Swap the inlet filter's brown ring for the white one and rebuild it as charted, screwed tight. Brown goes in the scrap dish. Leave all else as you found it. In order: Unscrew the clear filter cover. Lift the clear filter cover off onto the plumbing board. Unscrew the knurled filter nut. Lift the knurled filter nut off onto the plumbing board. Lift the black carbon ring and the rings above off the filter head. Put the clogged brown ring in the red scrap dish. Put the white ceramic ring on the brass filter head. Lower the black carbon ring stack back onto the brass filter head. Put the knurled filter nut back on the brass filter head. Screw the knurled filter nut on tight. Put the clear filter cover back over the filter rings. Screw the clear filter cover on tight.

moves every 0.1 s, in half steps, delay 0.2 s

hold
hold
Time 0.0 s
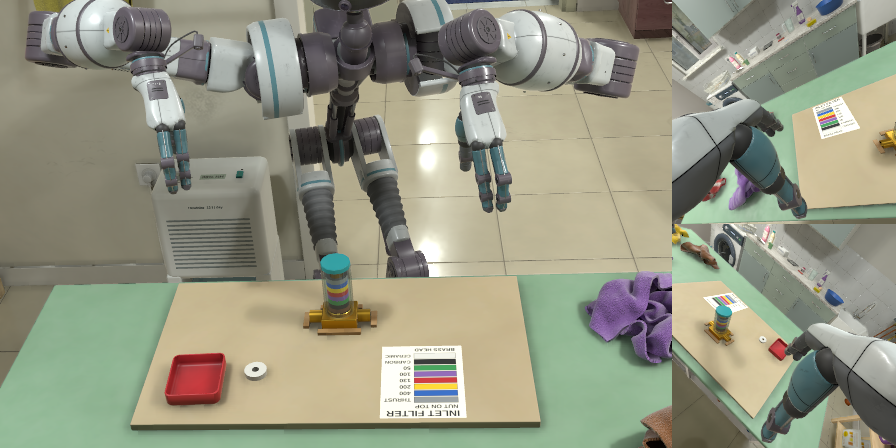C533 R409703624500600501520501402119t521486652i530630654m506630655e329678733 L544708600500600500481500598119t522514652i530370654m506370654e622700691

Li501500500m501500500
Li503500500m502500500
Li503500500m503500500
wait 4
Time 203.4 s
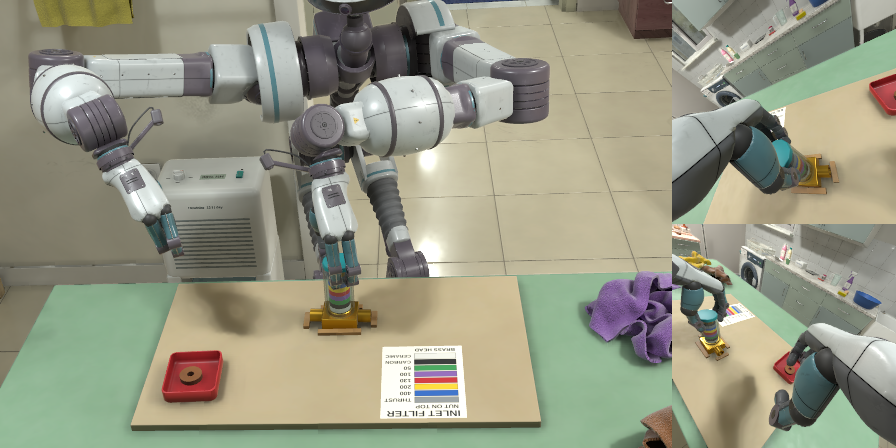C533 R408726591521597508537500407030t524524633i525593635m508554593e333691710 L478741587500600500472500596043t529476653i534413655m508411654e574697666

hold
hold
L503500501500502500500t492482496i499509498m501510497
L501500502500500500500t497494499i499503499m500504499
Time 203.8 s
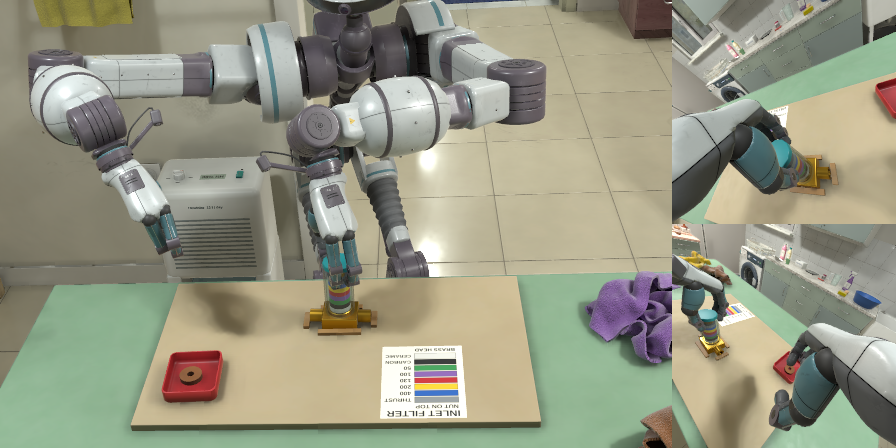C533 R407726591521597508537500407030t524524633i525593635m508554593e333691710 L478741586500600500464500593044t525476653i534413654m508410655e572697665

L501500502500498500500t500501500i500499500m499500500
Lm500499500
L503500501500498500500t499500500
Lt499500500i500499500m500499500
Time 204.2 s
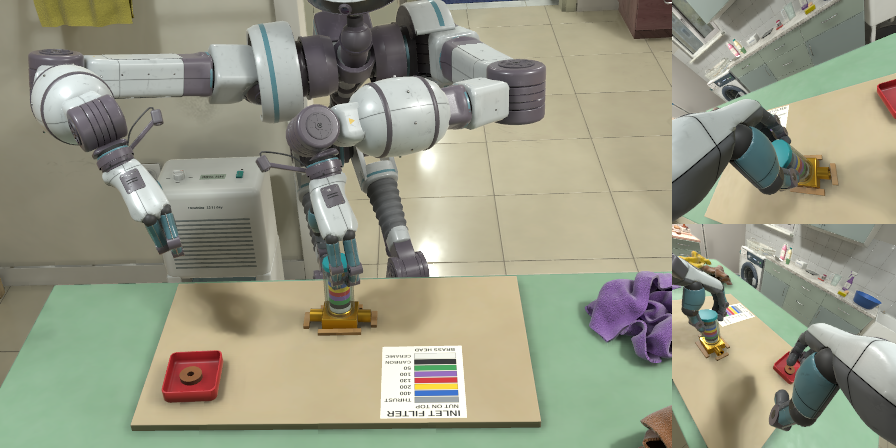C533 R408726591521597508537500407030t524524633i525593635m508554593e333691710 L478741587500600500463500593046t526477653i534412654m508409655e571697665

L502496499500498500500t499503500i500497500m500497500
L502492499500496500500t497506500i499491500m500494500
L500484500500486500500t496510500i499488500m500491500e485480501
L500476500500476500500t496510500i499488500m501490500e473474499
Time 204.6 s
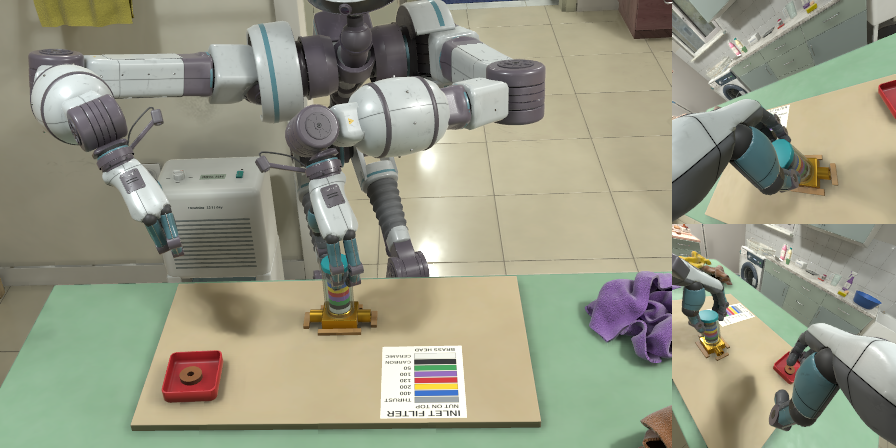C533 R408726591521597508537500407030t524524633i525593635m508554593e333691710 L478741587500600500462500592050t526479653i535410655m508407655e571697665

L498456501500470500500i500492500m501492500
L500438500500468500500t499502500i500496500
L512424497499468498500e463434511
L528424493499468498500e473422517
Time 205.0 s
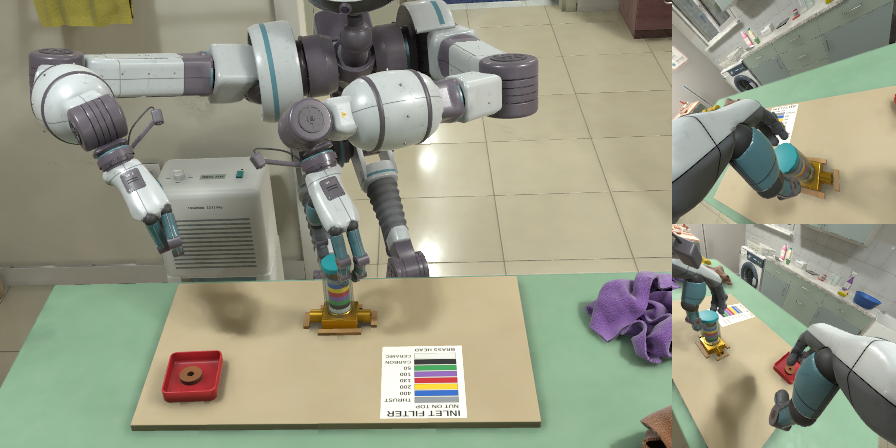C533 R408726591521597508537500407030t524524633i525593635m508554593e333691710 L478736587499600500448500586074t522490654i534396655m509396655e566693665

L559442485499468498500e499430522
L583474479500468500500e517456516
L590494475500468500500e526478512
L580500478500468500500e518494505
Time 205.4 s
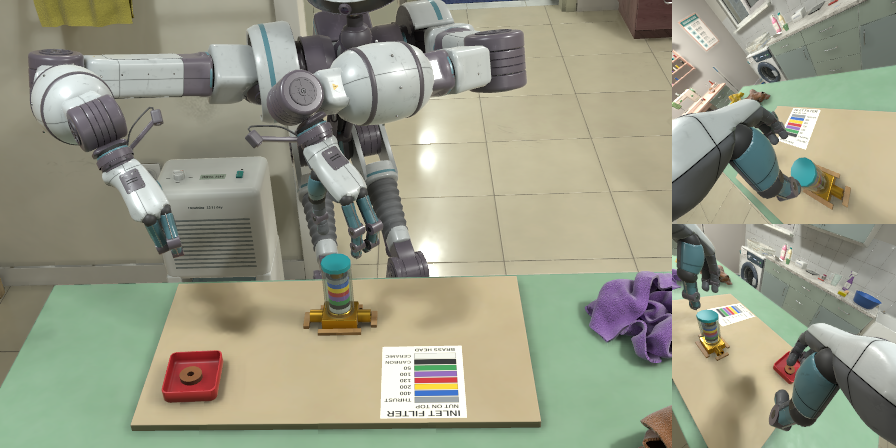C533 R407726591521597508537500407030t524524633i525593635m508554593e333691710 L484721585500600500430500572075t522490653i534394655m509394655e562680668

L558502486502468499500e505500502
L538500491502470499500e493490503
L518498496499480498500
hold
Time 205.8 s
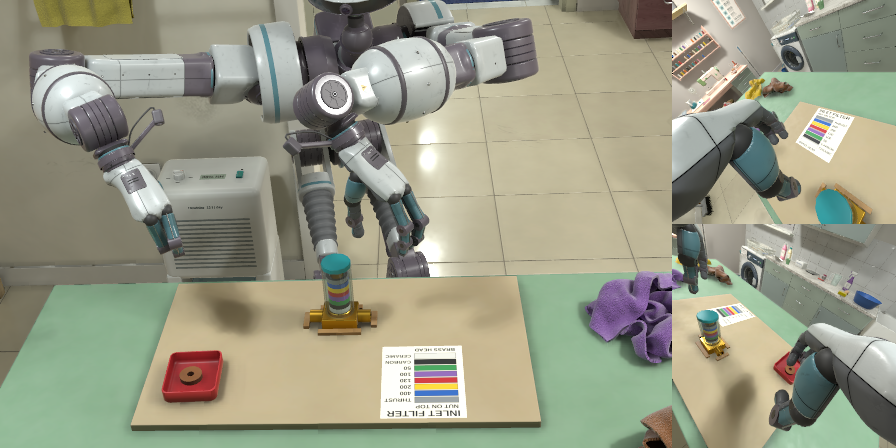C533 R408726591521597508537500407030t524524633i525593635m508554593e333691710 L501721581499600500415499553075t522490654i534394655m509394655e566677669

hold
hold
hold
hold
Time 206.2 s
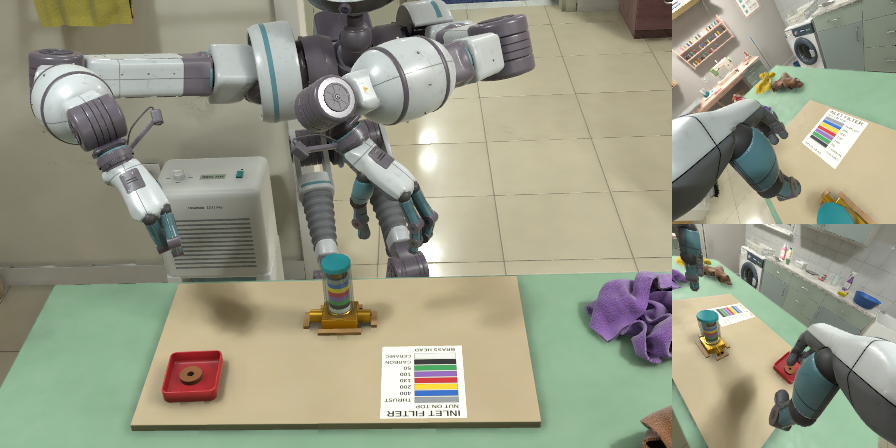C533 R408726591521597508537500407030t524524633i525593635m508554593e333691710 L503721581500600500411500546075t522490654i534394655m509394655e565676670

hold
hold
hold
hold
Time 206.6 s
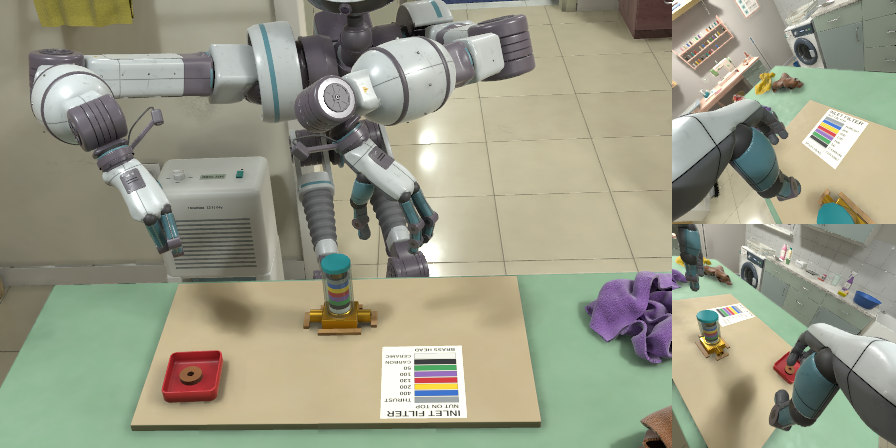C533 R408726591521597508537500407030t524524633i525593635m508554593e333691710 L503721580500600500411500546075t522490654i534394655m509394655e564676670

hold
hold
hold
hold
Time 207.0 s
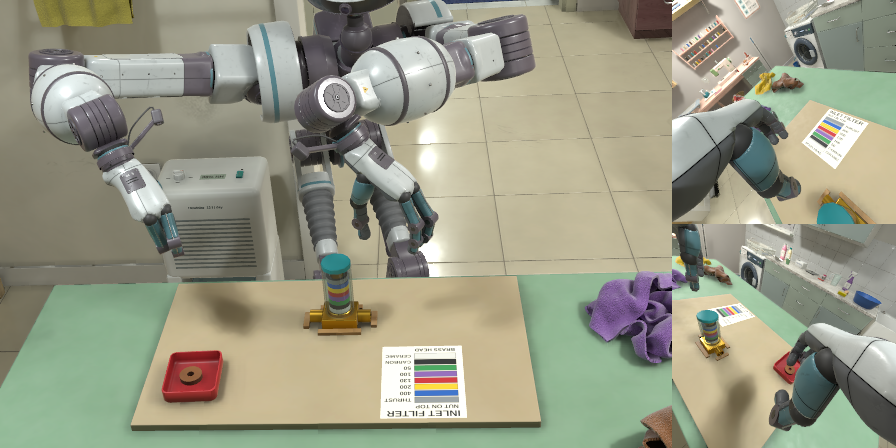C533 R408726591521597508537500407030t524524633i525593635m508554593e333691710 L503721580500600500411500546075t522490654i534394655m509394655e564676670

done
